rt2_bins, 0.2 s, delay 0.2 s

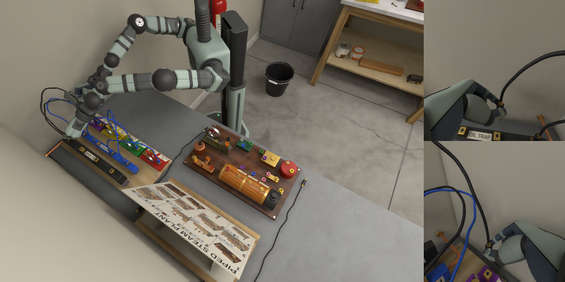R 738 6 152, 52 57 -64, 77 -64 7, 2, tips 13 29 105, 13 50 106, 6 38 53, -9 37 47. L 762 275 249, 67 -35 -65, -45 -89 2, 3, tips 14 -28 104, 13 -49 106, 5 -38 52, -9 -36 46. Base. Camera 350 965 994, -15 -50 -86, -93 36 -5

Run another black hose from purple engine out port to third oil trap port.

0 129 129 122 129 128 128 255 128 128 128 128 128 128 128 128 128 128 128 128 129 128 118 128 128 128 255 128 128 128 128 128 128 128 128 128 128 128 128 128 128 128
